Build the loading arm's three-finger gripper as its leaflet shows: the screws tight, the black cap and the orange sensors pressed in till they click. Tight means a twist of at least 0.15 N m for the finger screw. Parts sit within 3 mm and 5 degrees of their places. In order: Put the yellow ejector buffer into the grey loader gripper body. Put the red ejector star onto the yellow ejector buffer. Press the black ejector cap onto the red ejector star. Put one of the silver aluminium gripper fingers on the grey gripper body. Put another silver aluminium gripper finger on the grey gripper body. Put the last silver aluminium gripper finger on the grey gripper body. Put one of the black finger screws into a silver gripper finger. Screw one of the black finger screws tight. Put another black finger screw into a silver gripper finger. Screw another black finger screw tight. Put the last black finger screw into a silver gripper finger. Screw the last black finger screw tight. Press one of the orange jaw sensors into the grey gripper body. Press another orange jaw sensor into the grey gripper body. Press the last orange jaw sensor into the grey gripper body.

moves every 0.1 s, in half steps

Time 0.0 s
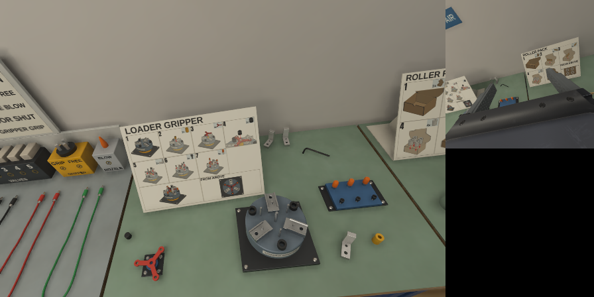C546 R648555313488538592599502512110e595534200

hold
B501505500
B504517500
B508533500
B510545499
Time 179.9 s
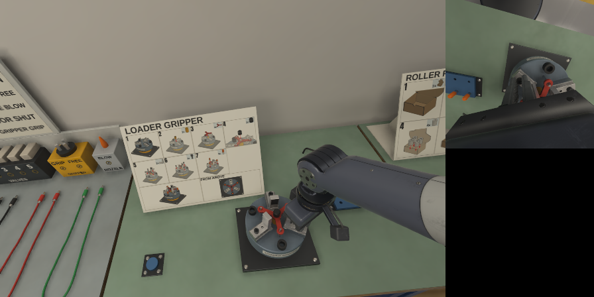C546 R536640311500600501411500455012e572534250

R501500499500618500500
R501500499500620500500
R501500499500620500500
R501500499500620500500
R501500499500618500500
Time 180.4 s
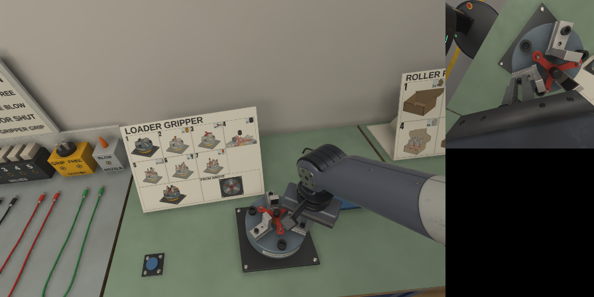C546 R536640311500600500414500551012e572534250

R500500500500620500500
R500500500501620499500
R500500500501618499500
R500500500500620500500
R500500500501620501500
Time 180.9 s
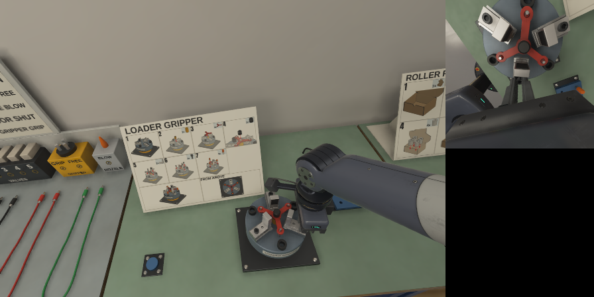C546 R536640311500600499519501598012e571535251

R500500500501620501500
R500500500501612501500
R500500500500570500500
R501500501500524500500
hold
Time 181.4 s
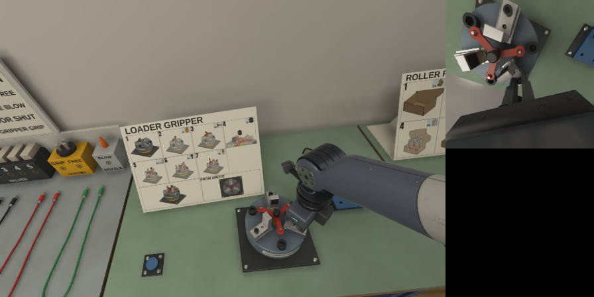C546 R536640311500600499574501567012e571535251

hold
R501500499500452500510
R501500499501406501505
R501500499501388501500
R503498500500388500500
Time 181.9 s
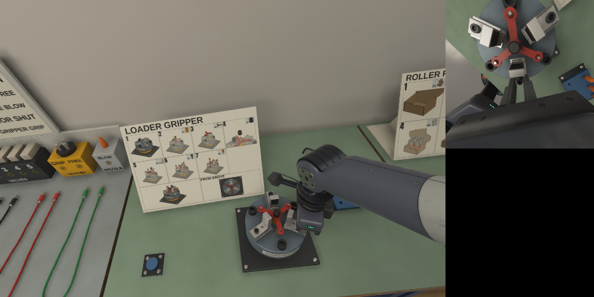C546 R536640311500600500519500598017e571535250

R501498499500388500500
R500498500499386501500
R501498499499386501500
R503500500500390500500
R503500500500390500500
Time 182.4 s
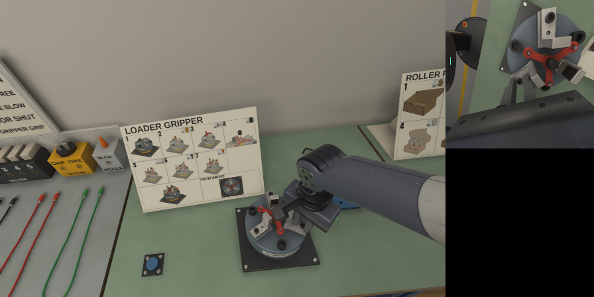C546 R536640311500600500424500565017e571535250

R501498499500386500500
R501498499499386501500
R501500499499388501500
R501500499500390500500
R501498499500388500500
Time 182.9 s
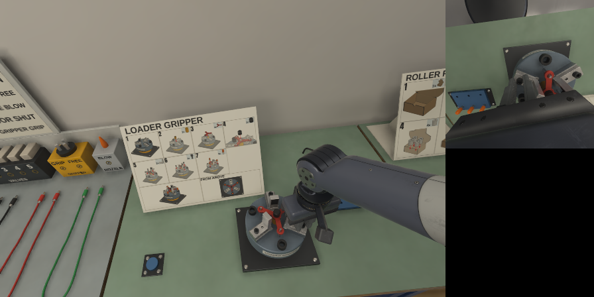C546 R536640311500600500406500466017e571535250

R501498499500388500500
R503500500500388500500
R503500500500388500500
R501498499500388500500
R501498499500388500500
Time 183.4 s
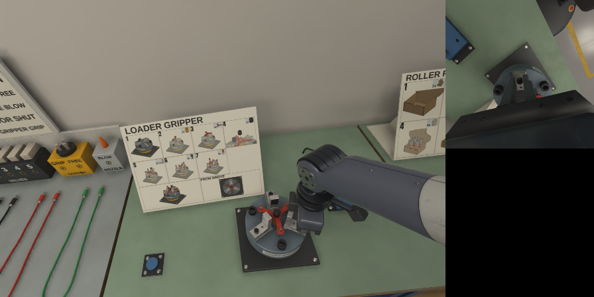C546 R536640311500600500473500404017e572534250

R501500499500388500500
R501500499500388500500
R501498499499388499500
R501498499499388499500
R503500500499388501500
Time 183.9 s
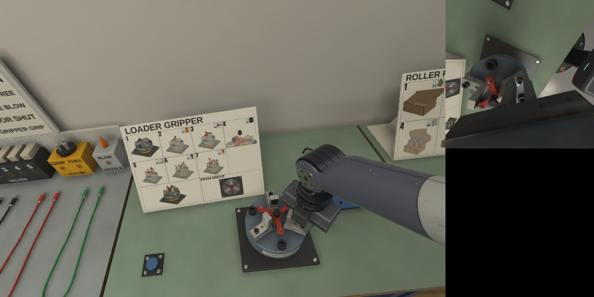C546 R536640311500600500570500429017e571535250

R503500500499388501500
R501500499500388500500
R500498500500388500500
R501498499500404500483
R503498500501480501500
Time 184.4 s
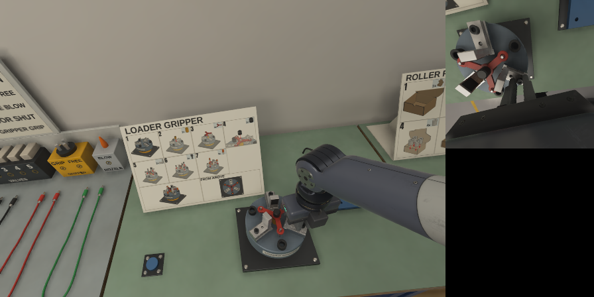C546 R536640311501600500598500521016e571535250

R501500499501564501500
R501498499500606500500
R501498499500614500500
R501498499500612500500
R501498499500612500500
